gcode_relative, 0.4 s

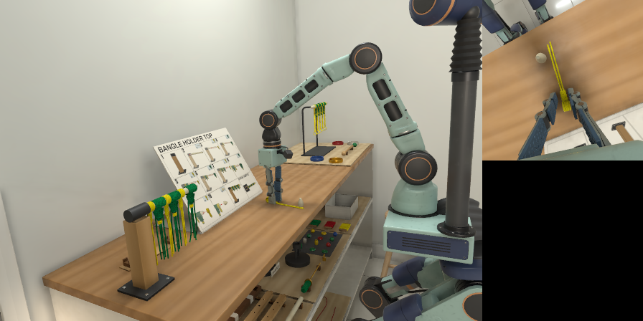R 474 81 26, 0 0 -100, 18 98 0, 27. Base. Camera -22 1160 423, 49 -85 -21, -87 -49 -8

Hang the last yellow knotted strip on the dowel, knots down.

G91 G1 X0.1 Y0.2 Z-1.7 A0.0 B0.0 C0.0 S0.2
